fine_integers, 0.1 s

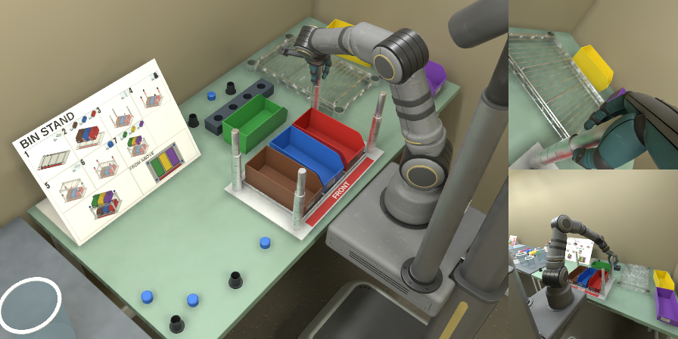R 471 -161 168, 0 0 -100, 17 -99 0, 25, tips 12 20 104, 18 58 105, 4 58 106. Base. Camera -201 884 1146, 44 -51 -74, -75 -66 1
47143,-16128,16806,-31296,-2667,59,2534,1236,1989,10446,1810,5769,10543,363,5797,10554,0,0,0

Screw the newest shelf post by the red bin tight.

47111,-15944,16796,-29164,-11707,56,2561,1243,2000,10448,1810,5777,10541,278,5777,10550,1,5,1
